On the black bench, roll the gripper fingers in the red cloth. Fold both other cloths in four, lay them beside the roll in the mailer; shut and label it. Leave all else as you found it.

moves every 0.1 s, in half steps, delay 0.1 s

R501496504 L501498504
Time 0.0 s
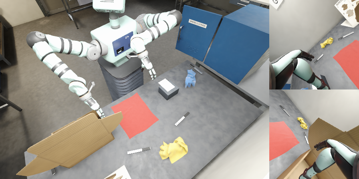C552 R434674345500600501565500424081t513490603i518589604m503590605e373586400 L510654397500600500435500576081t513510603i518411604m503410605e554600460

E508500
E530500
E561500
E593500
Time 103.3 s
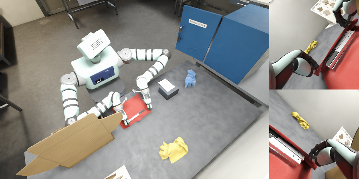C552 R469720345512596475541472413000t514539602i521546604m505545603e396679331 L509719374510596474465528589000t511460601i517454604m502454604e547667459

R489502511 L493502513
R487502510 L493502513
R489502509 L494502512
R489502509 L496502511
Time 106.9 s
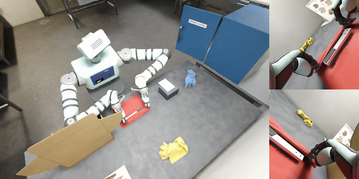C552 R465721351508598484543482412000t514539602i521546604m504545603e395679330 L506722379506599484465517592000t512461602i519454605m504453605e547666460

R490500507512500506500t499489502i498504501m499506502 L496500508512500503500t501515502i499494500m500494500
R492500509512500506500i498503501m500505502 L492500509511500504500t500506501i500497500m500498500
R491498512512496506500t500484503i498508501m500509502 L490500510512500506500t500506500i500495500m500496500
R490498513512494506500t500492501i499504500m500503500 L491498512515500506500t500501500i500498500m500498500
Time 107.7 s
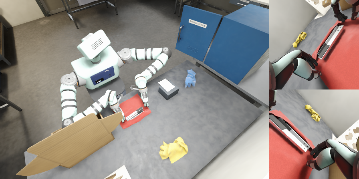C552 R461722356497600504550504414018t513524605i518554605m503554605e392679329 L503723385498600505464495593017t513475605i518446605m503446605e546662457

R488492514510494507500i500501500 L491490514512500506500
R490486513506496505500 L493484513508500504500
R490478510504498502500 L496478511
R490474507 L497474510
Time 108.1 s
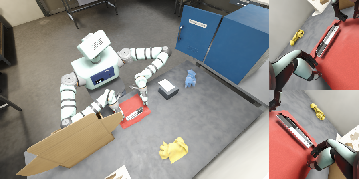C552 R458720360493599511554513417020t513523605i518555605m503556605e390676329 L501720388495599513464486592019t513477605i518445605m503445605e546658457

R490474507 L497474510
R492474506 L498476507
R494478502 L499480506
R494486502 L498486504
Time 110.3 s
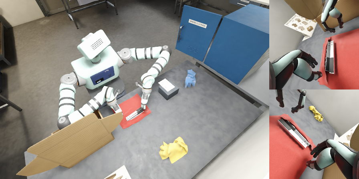C552 R457715361493599511554514417020t513523605i518555605m503556605e390671328 L501710371499600500525501597023t513478605i518443605m503443605e546660456

L487502467498534501500t500502500i500498500m500498500
L487504467498534501500t500502500
L486504465497534500500t500502500i500498500m500498500e490518454
L488502464497534500500t500502500
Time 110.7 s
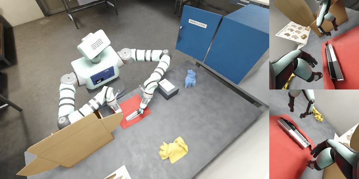C552 R457715361493599511554514417020t513523605i518555605m503556605e390671328 L499711363498600499550502587027t513480605i518441605m503441605e545664447

L488502464497534500500t500502500i500498500m500498500
L488504464498534501500t500502500
L489504466498534501500t500502500i500498500m500498500
L487504467497534500500
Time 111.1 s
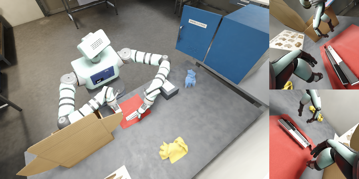C552 R457715361493599511554514417020t513523605i518555605m503556605e390671328 L497713355497600499571503571031t513482605i518439605m503439605e542669437

L487504470497530500500t500502500
L490500477497522500500t500501500m500499500
L495498486499514498500
L496498495
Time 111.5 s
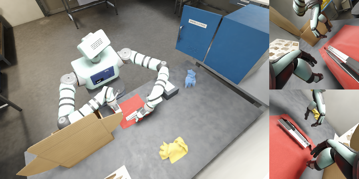C552 R457715361493599511554514417020t513523605i518555605m503556605e390671328 L495714349497600498584504555033t512484605i518438605m503438605e538673429

L496498501500502500500
hold
L500496503
hold
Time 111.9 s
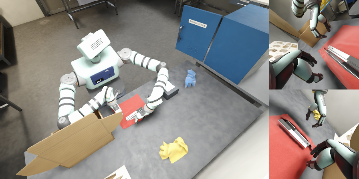C552 R457715361493599511554514417020t513523605i518555605m503556605e390671328 L495714348497600498585504553034t512484605i518438605m503437605e538673429

L498502504500498500500
L496508505500496500500
L494516509500492500500
L493524513499490498500
L491526517499490498500
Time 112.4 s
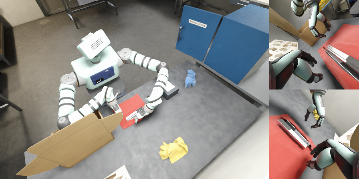C552 R457715361493599511554514417020t513523605i518555605m503556605e390671328 L494717349497600498582504557034t512484605i518438605m503437605e539674431

L491526517502490499500
L493524513502492499500
L493522510500494500500
L495518506500496500500
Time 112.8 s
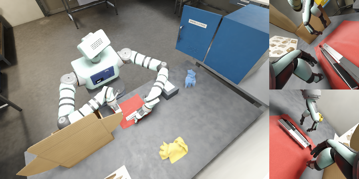C552 R457714361493599511554514417020t513523605i518555605m503556605e390671328 L493723352498600498578503562034t512484605i518438605m503437605e540677434

L498512504
L498510501
L498510501
L498508501
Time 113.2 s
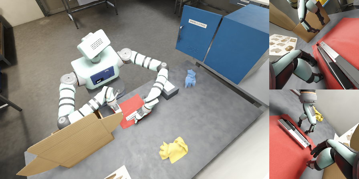C552 R457715361493599511554514417020t513523605i518555605m503556605e390671328 L492727353498600498578503563034t512484605i518438605m503437605e540678434

L498504501
L500504497
L504504495
L506504491e497500492
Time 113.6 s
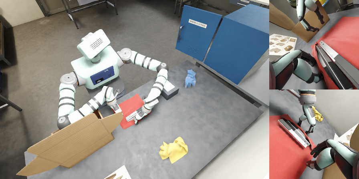C552 R457714361493599511554513417020t513523605i518555605m503556605e390671328 L492727353498600498578502563034t513484605i518438605m503437605e539679433

L507502490t499500500
L507502490
L507502490
L507502490t498501500
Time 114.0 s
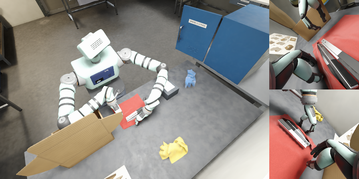C552 R457715361493599511554514417020t513523605i518555605m503556605e390671328 L494727350498600499578502563033t514484604i518438605m503437605e539678432

L507502490
L507502490t497501500
L507502490
L507502490
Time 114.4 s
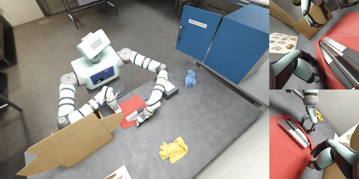C552 R457714361493599511554513417020t513523605i518555605m503556605e390671328 L496728348498600499578502563034t514484604i518438605m503437605e538678430

L506500491
L502494496
L500488500
L498486504
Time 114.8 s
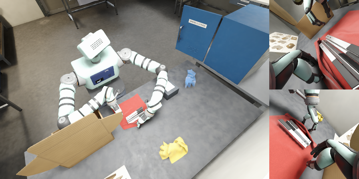C552 R457715361493599511554514417020t513523605i518555605m503556605e390671328 L497727346498600499578502563034t512484604i518438605m503437605e537678429

L498488504t501500500
hold
hold
hold
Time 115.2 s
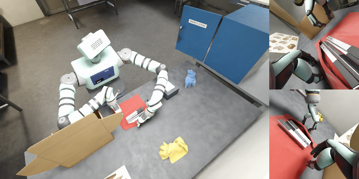C552 R457714361493599511554514417020t513523605i518555605m503556605e390671328 L497726346498600498578503563034t512484604i518438605m503437605e537678429

L498496501t500501500i500499500m500499500
L497494502t500503500i500497500m500497500
L497492502500502500500i500496500
L497490502500504500500i500497500
L497490502500504500500t501504500i500496500m500496500
L497490502500504500500t501502500i500498500m500498500
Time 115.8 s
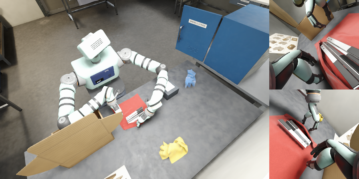C552 R457714361493599511554514417020t513523605i518555605m503556605e390671328 L496724346498600498579503561040t512487604i518434605m503434605e537677429

L497488502502504499500t500506500i500495500m500495500
L497488502502504499500t500502500i500498500m500498500
L496490501t500506500i500494500m500494500
L495490504499504498500t500502500i500498500m500498500
